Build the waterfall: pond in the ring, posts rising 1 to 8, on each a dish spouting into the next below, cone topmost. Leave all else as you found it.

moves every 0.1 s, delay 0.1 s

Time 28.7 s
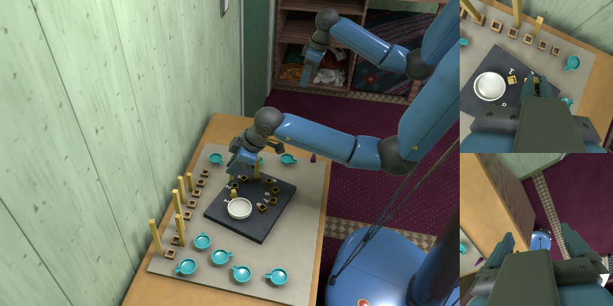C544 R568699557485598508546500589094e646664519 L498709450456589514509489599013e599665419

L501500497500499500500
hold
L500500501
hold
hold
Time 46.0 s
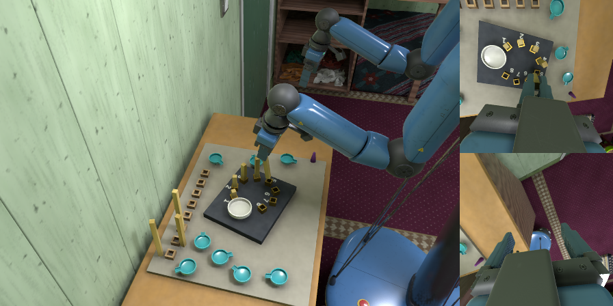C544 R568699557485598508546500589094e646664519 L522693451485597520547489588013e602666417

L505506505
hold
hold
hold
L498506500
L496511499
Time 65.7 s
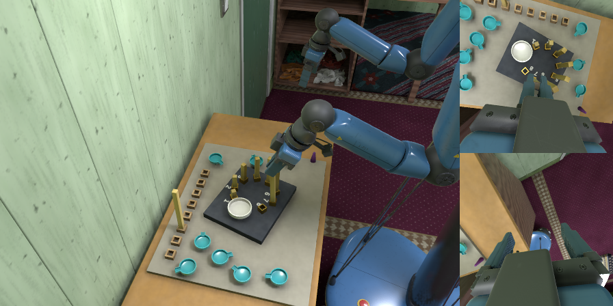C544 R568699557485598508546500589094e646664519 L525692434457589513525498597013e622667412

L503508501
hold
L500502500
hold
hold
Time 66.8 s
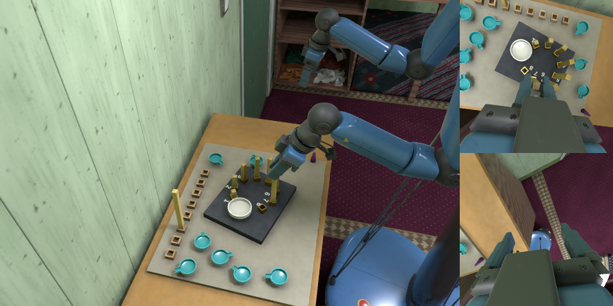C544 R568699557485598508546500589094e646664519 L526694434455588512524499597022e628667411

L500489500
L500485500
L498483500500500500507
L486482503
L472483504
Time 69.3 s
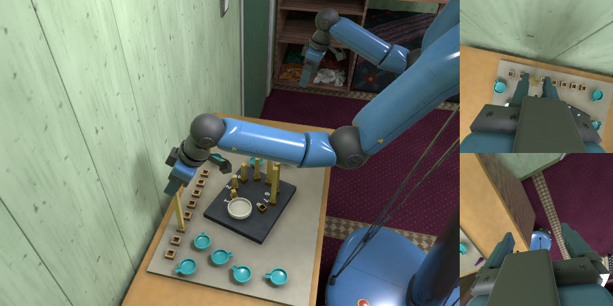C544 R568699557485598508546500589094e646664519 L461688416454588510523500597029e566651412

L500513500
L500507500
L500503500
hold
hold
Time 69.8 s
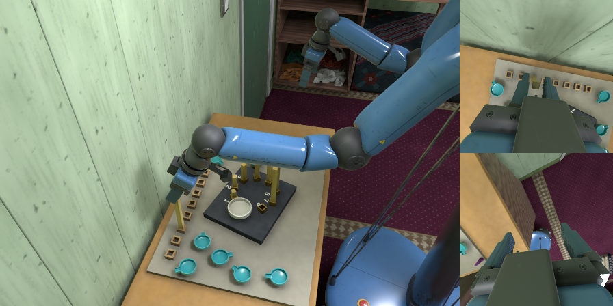C544 R568699557485598508546500589094e646664519 L461694416454588511523500597029e567652412

L500499500500501500471
hold
hold
hold
hold
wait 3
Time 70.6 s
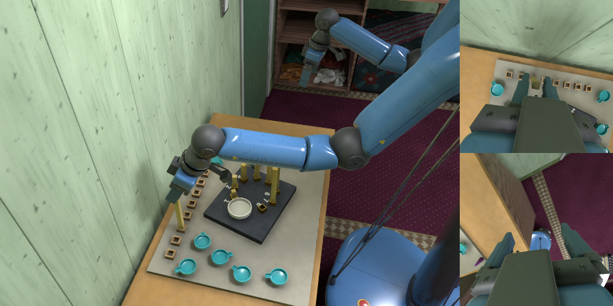C544 R568699557485598508546500589094e646664519 L461694416455588511524500597029e567652411

hold
hold
L501499500
L501495500
L500490500
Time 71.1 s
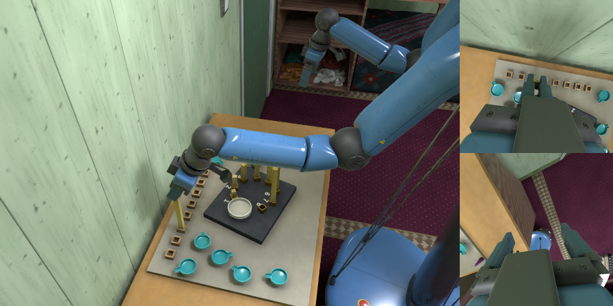C544 R568699557485598508546500589094e646664519 L461694416455588511524500597013e567652411

L500484500
L503480500
L515480501502505501500
L529482502503510501500
L541484504503513501500
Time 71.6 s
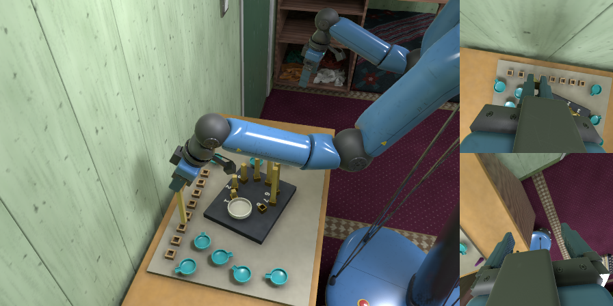C544 R567699557485599508546500589094e646664519 L465685416454588515529499596013e568653411

L550485506504515501500
L555489507504517501500
L556493507504517501500
L556497508504517500500
L555500507505516500500
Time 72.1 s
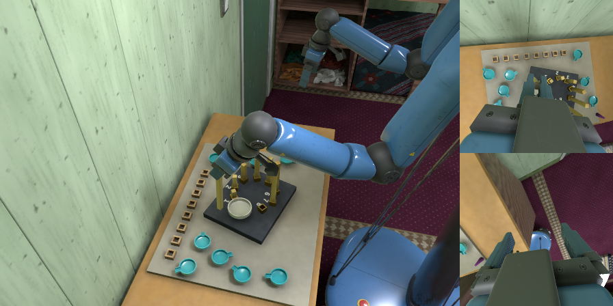C544 R568699557485598508546500589094e646664519 L493679421459585533555494583013e587662410

L552503506505516500500
L547506505504517499500
L536507504504515499500
L525506503503512499500
L513503502502507499500
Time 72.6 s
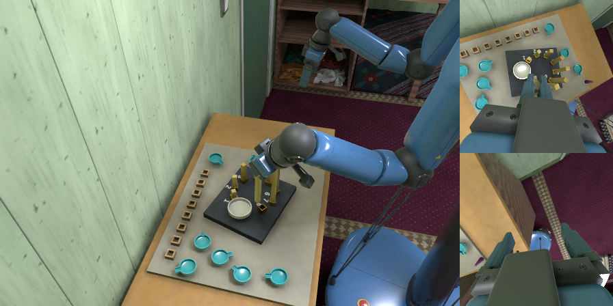C544 R568699557484598508546500589094e646664519 L516681424471582550576489564013e604666410

L504501501501503500500
hold
hold
L500505498
L500510496
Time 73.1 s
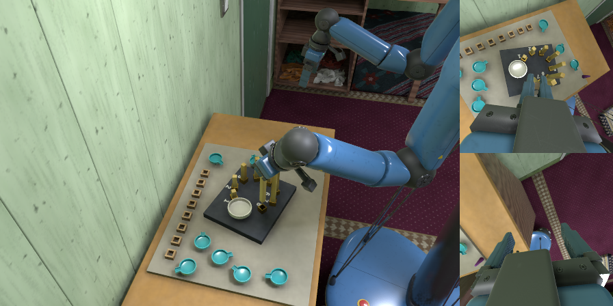C544 R568699557485598508546500589094e646664519 L518681425473581552579488560013e605666410

L500509495
L499505495
L499503496
L499502497499500500500
L501502504495500500500
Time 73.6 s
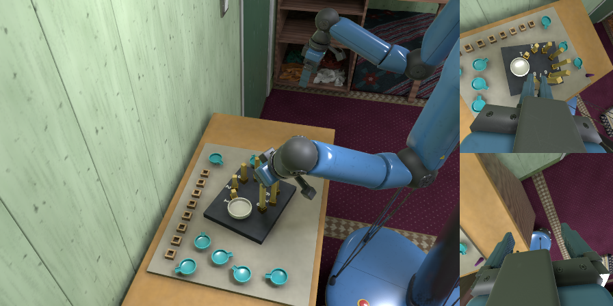C544 R568699557485598508546500589094e646664519 L518685422473581552579488560013e606666410

L502502512491500501500
L503505515489500502500
L503507514490500503500
L502508509494500502500
L501507503
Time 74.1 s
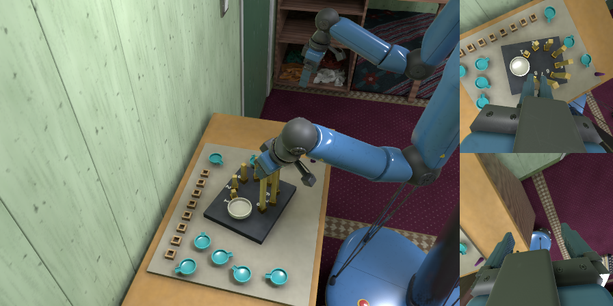C544 R568699557485598508546500589094e646664519 L519688428471588538579500561013e609667412

L500505500
hold
hold
hold
L500501501500500499510
hold
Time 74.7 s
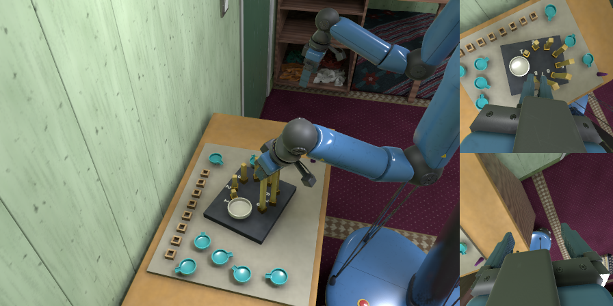C544 R568699557484598508546500589094e646664519 L519689428471588537579500561013e610667412

L500501500500500500500
hold
hold
hold
L500497500
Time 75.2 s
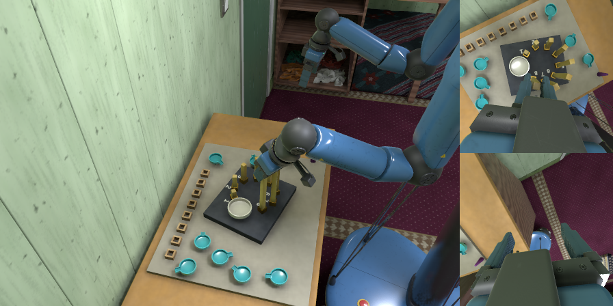C544 R568699557485598508546500589094e646664519 L519690429471588537579500561023e610667412

L500492500
L500487500
L500484500
L497488505499499499538
L492498514498497498500
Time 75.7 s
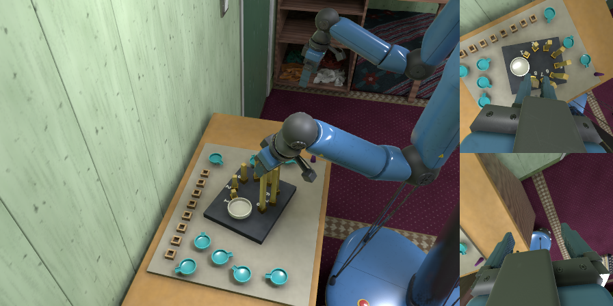C544 R568699557485598508546500589094e646664519 L519685429471588537579500561023e608667412

L486509524497496497500
L480518533496496497500
L478523539495495496500
L478523540495495496500
L478523540496495497500
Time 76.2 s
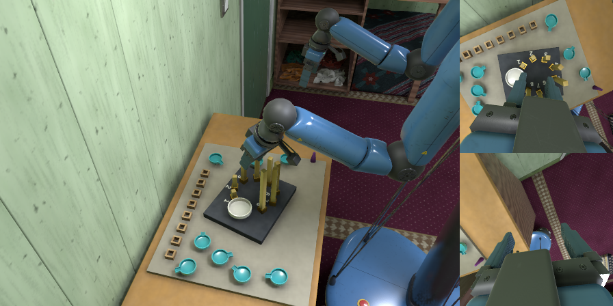C544 R568699557485598508546500589094e646664519 L510691443474592529575499567046e599665415

L478524540496495497500
L479524539496495496500
L480525539497495496500
L480526539497495497500
L480527539496495497500
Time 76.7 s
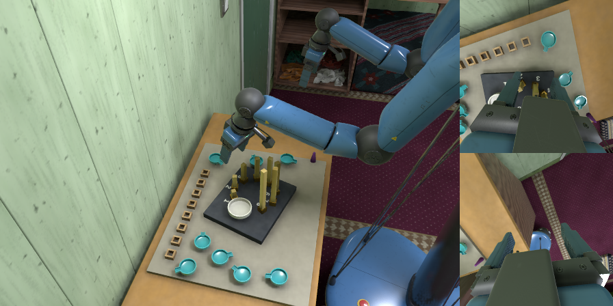C544 R568699557485598508546500589094e646664519 L498704464479596520568499573061e584660425

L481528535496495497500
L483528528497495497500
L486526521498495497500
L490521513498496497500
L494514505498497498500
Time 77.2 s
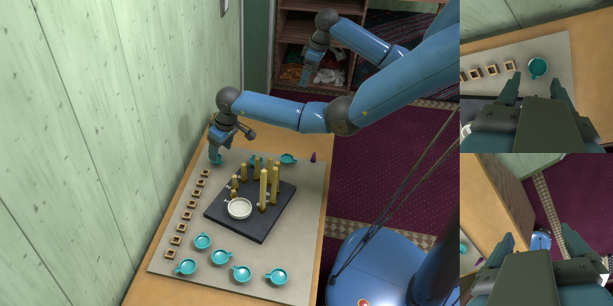C544 R568699557485598508546500589094e646664519 L487719481484598512561500579061e567648438

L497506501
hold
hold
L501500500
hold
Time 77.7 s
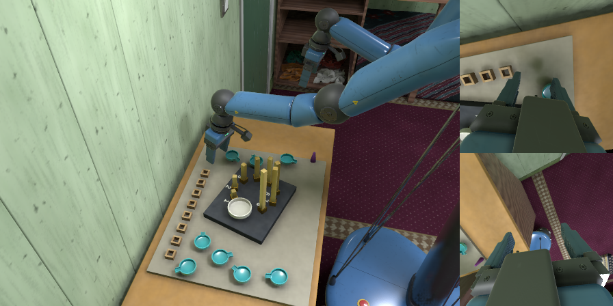C544 R568699557485598508546500589094e646664519 L486723482486598510559500581061e562643441

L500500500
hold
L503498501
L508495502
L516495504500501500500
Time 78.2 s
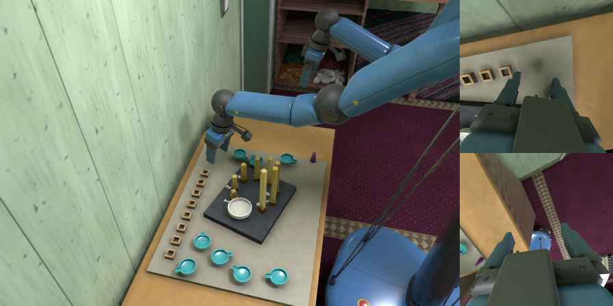C544 R567699557485598508546500589094e646664519 L486723483486598510559500581061e563643441

L526497507
L531500509500501500500
L530502510
L524503508500501500500
L517504504
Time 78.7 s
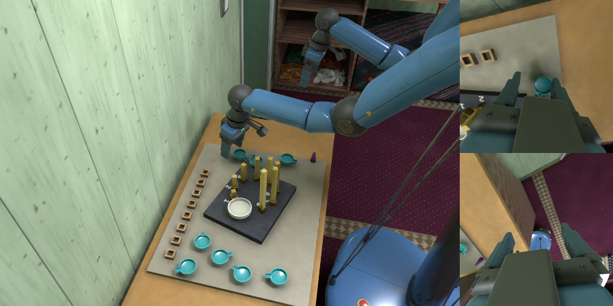C544 R568699557485598508546500589094e646664519 L499722487486598510560500580061e575652439

L511503501500501499500
hold
hold
hold
L500504500500497500500
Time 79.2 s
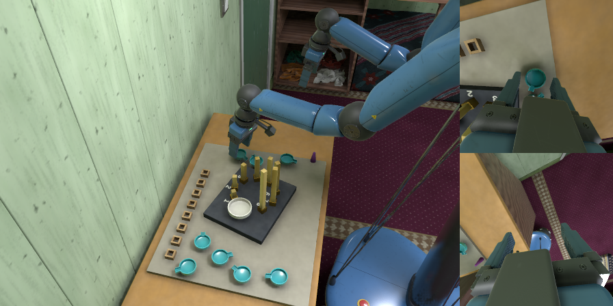C544 R568699557485598508546500589094e646664519 L504723488486599510561500579061e578654439

L500509500500495500500
L500512500500496500500
L500513500
L500510499
L500505499
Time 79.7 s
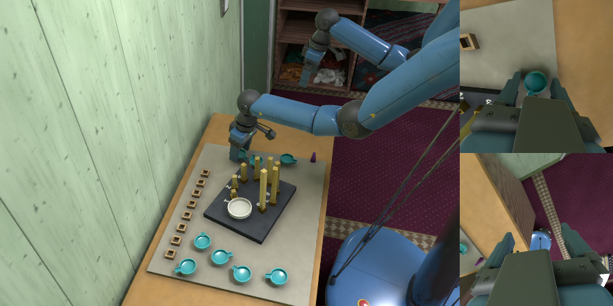C544 R568699557485598508546500589094e646664519 L504729488486599510557500582061e577653439

L500502500
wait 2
L500499500500500500460
L500499500500500500460
L500500500500500500460
hold
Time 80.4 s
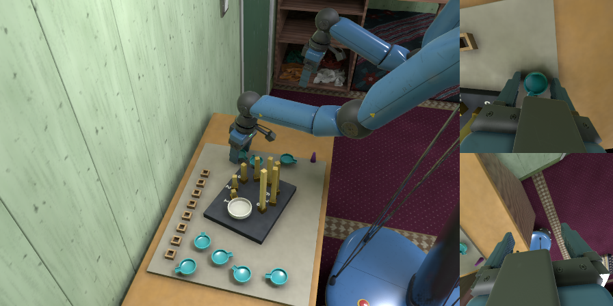C544 R568699557485598508546500589094e646664519 L504730488486599510557500582061e577653440

hold
hold
L500499500500500500460
L500499500500500500490
L500498500500500500490
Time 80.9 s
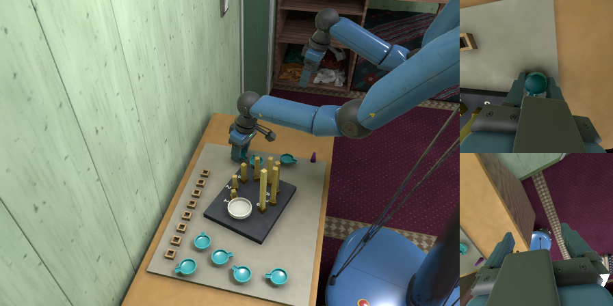C544 R568699557485598508546500589094e646664519 L504730488486599510557500582043e577653440

L500494500500500500490
L500487498501500500500
L497479493502502500500
L493475486503505500500
L484475476504507499500
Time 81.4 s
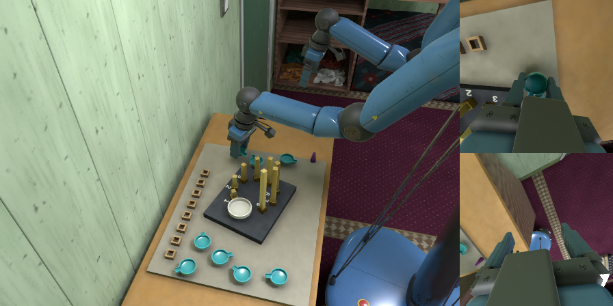C544 R568699557485598508546500589094e646664519 L503723486486598512559498581043e578654438

L475477467505508499500
L472480462505509499500
L474484460505509499500
L480486457505508499500
L488488453505508499500
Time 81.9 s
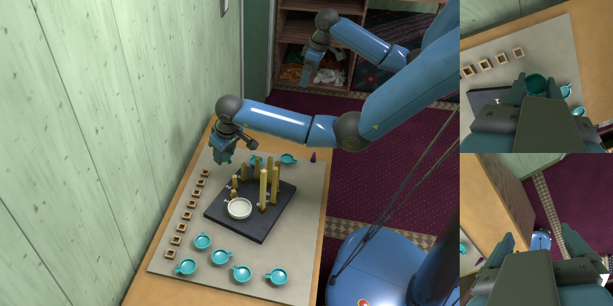C544 R567699557485598508546500589094e646664519 L491712467490597523571490570043e573654429

L498492451504508498500
L506495451504508498500
L512498455505509498500
L515501461505509498500
L514503474504507498500
